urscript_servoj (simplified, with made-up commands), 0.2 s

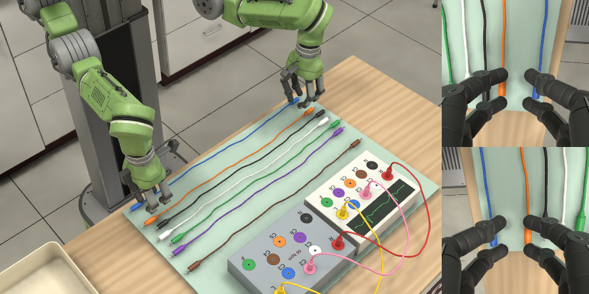R joints 10 -30 83 52 51 -133 41, 454 -250 67, 0 5 -100, 100 -3 0, 17, tips 19 -17 146, 18 16 146, -18 17 146, -18 -17 147. L joints 8 -23 68 66 59 -144 52, 457 237 67, 1 -4 -100, -100 -4 -1, 17, tips 18 17 147, 18 -16 146, -18 -17 147, -18 16 146. Torso joints 787. Base. Camera 1128 -628 1082, -50 44 -75, 67 75 -1
right: servoj([0.1707, -0.5206, 1.4470, 0.9027, 0.8977, -2.3146, 0.7178])
right: rq_move(220)
right: set_thumb([0.019, -0.017, 0.146])
right: set_index([0.018, 0.016, 0.146])
right: set_middle([-0.018, 0.017, 0.146])
right: set_ring([-0.018, -0.017, 0.147])
left: servoj([0.1317, -0.4003, 1.1783, 1.1571, 1.0307, -2.5049, 0.9113])
left: rq_move(221)
left: set_thumb([0.018, 0.017, 0.147])
left: set_index([0.018, -0.016, 0.146])
left: set_middle([-0.018, -0.017, 0.147])
left: set_ring([-0.018, 0.016, 0.146])
set_torso([0.787])
set_base([0.000, 0.000, 0.0000])

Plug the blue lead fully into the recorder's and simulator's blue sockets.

right: servoj([0.1781, -0.6488, 1.4450, 1.0155, 0.8585, -2.2855, 0.6497])
right: set_index([0.018, 0.017, 0.146])
left: servoj([0.1344, -0.5028, 1.1581, 1.2629, 0.9853, -2.4748, 0.8488])
left: set_thumb([0.018, 0.016, 0.146])
left: set_middle([-0.018, -0.016, 0.147])
set_base([0.000, 0.000, 0.0001])
